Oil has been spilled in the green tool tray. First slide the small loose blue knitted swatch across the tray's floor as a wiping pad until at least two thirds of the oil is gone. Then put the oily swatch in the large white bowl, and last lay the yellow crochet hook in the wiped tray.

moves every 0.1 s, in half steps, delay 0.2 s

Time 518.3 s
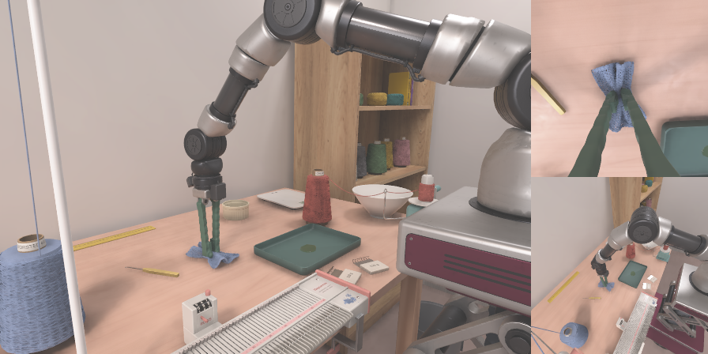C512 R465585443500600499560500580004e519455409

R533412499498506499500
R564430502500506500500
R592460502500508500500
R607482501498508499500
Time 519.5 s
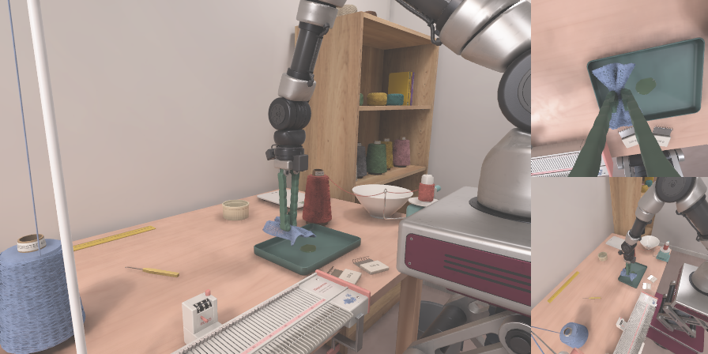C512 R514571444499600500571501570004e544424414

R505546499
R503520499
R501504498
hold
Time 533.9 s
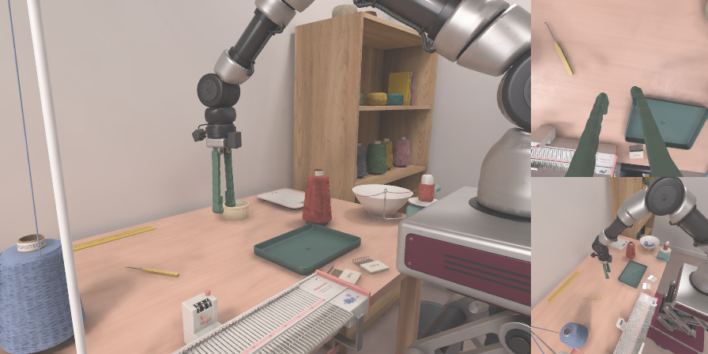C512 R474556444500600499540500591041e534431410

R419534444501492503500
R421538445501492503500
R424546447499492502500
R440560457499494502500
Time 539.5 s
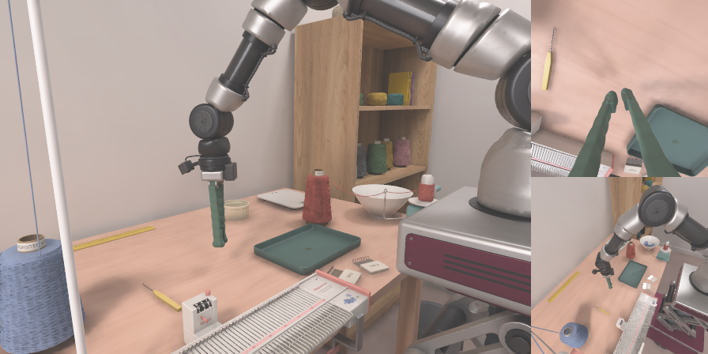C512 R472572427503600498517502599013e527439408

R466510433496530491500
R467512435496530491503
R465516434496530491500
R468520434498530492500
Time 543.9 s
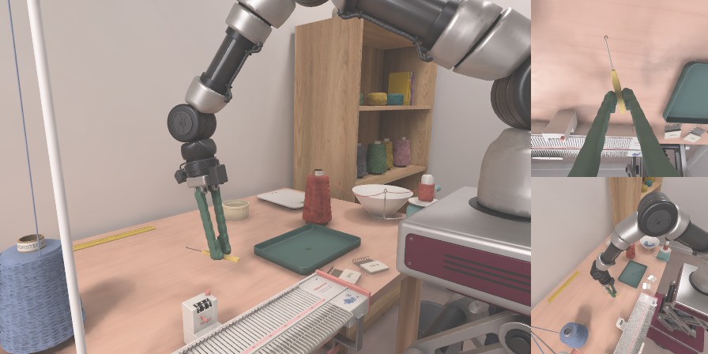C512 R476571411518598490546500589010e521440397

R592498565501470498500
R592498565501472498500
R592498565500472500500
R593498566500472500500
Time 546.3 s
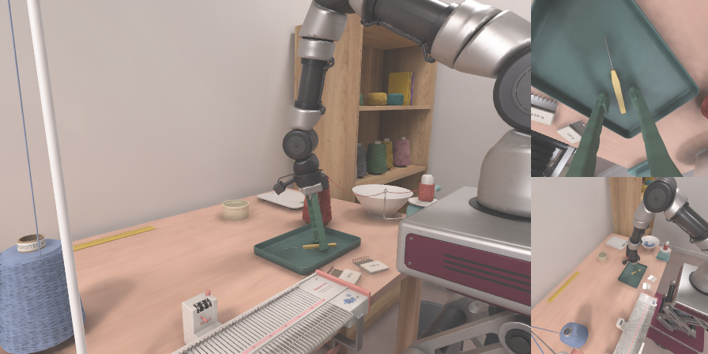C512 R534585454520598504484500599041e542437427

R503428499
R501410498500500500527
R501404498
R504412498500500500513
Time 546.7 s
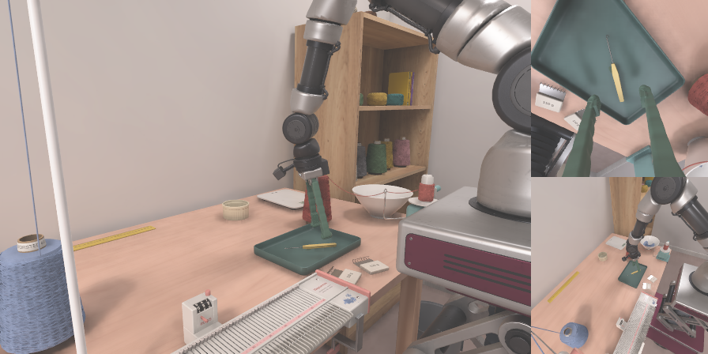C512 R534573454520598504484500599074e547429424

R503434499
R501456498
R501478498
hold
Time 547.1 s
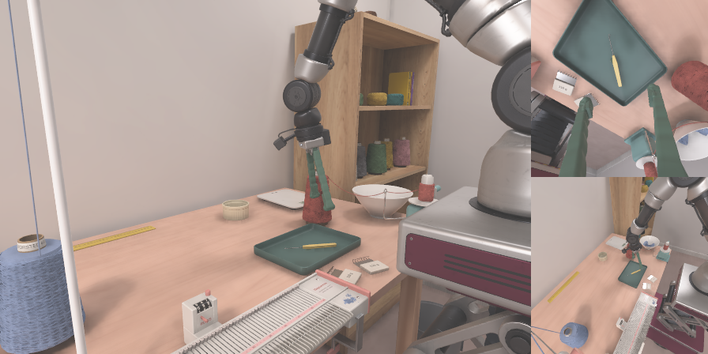C512 R534557454520598504484499599096e557417418

hold
hold
hold
hold
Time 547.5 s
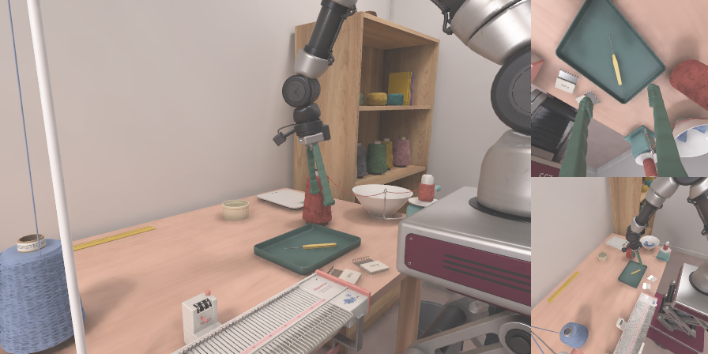C512 R534555454520598504484500599096e559416417

hold
hold
hold
hold
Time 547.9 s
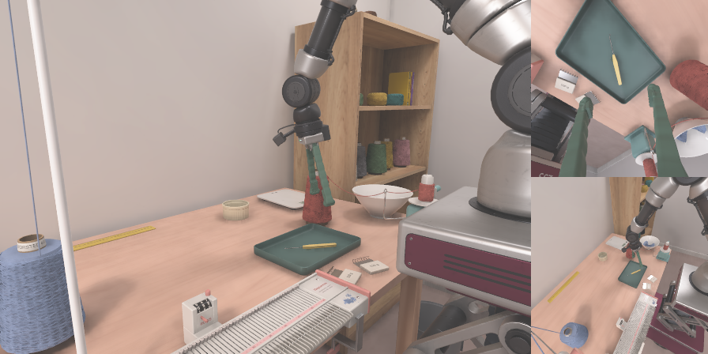C512 R534555454520598504484500599096e559416417

hold
hold
hold
hold
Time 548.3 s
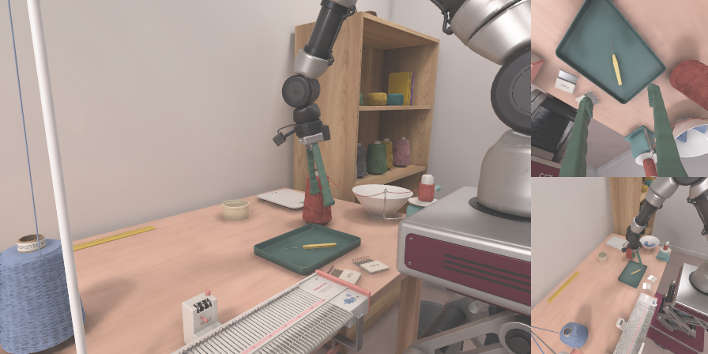C512 R534555454520598504484500599096e559416417

done
